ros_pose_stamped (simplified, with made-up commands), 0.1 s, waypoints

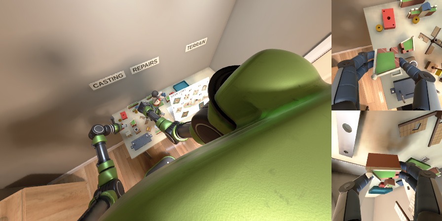R 512 -304 887, 22 -43 -88, 89 45 0, 43, tips 0 -29 145, 12 31 147, -12 30 146. L 567 47 958, 39 -18 -90, -41 -91 0, 45, tips 0 31 145, 12 -31 147, -12 -31 147. Base. Camera 87 -42 1805, 38 -31 -87, -62 -78 0
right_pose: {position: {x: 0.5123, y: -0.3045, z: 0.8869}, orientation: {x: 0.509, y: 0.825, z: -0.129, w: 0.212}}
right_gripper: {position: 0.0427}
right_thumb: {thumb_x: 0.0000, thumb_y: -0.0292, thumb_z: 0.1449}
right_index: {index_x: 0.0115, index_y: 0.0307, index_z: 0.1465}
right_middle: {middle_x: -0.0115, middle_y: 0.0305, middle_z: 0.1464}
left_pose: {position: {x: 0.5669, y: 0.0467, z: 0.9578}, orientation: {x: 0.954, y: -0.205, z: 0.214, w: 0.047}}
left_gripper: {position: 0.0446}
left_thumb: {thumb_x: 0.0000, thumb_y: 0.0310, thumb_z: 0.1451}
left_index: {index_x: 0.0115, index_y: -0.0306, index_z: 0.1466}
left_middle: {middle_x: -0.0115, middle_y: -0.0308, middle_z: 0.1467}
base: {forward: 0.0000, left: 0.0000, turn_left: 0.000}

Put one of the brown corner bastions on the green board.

right_pose: {position: {x: 0.5122, y: -0.2897, z: 0.9167}, orientation: {x: 0.438, y: 0.863, z: -0.112, w: 0.224}}
right_gripper: {position: 0.0287}
right_thumb: {thumb_x: 0.0000, thumb_y: -0.0181, thumb_z: 0.1420}
right_index: {index_x: 0.0115, index_y: 0.0199, index_z: 0.1442}
right_middle: {middle_x: -0.0115, middle_y: 0.0198, middle_z: 0.1442}
left_pose: {position: {x: 0.5393, y: 0.0568, z: 0.9982}, orientation: {x: 0.955, y: -0.201, z: 0.212, w: 0.044}}
left_gripper: {position: 0.0301}
left_thumb: {thumb_x: 0.0000, thumb_y: 0.0198, thumb_z: 0.1421}
left_index: {index_x: 0.0115, index_y: -0.0198, index_z: 0.1446}
left_middle: {middle_x: -0.0115, middle_y: -0.0211, middle_z: 0.1446}
